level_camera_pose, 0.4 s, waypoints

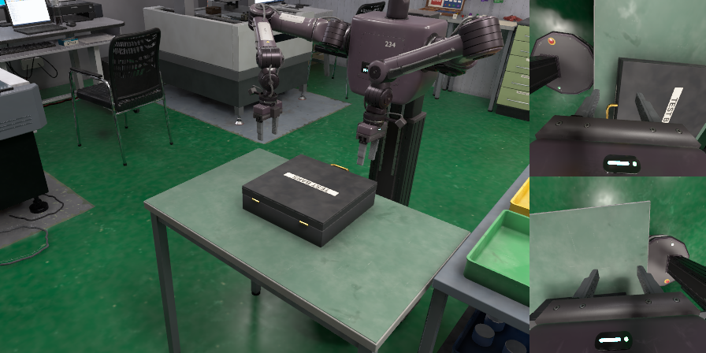R 18 667 1541, 0 100 0, 67 0 74, 70. L 338 647 1301, -8 99 -8, -65 -11 -75, 66. Base. Camera 797, 1 48 88, 100 -1 0
R504667635500600500567500574070 L584662575492599492435489425066 B500500500

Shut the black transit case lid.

R503667636500600500567500574076 L595662557496600496435494424074
